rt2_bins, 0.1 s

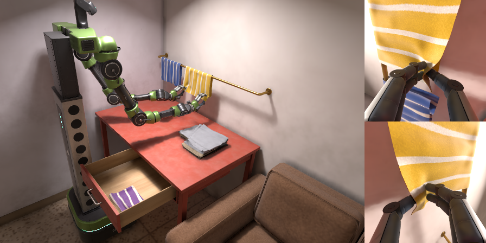R 807 -232 1018, 87 6 49, -49 -3 87, 0, tips 0 -8 143, 12 8 145, -12 9 145. L 765 -16 1018, 95 6 32, 32 2 -95, 0, tips 0 7 147, 12 -5 148, -12 -5 148. Base. Camera -394 -1556 1747, 53 70 -47, 81 -58 4

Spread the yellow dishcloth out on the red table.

0 128 128 128 128 128 128 255 128 130 127 128 126 127 128 126 127 128 128 128 128 128 128 255 128 128 128 128 128 128 128 128 128 128 128 128
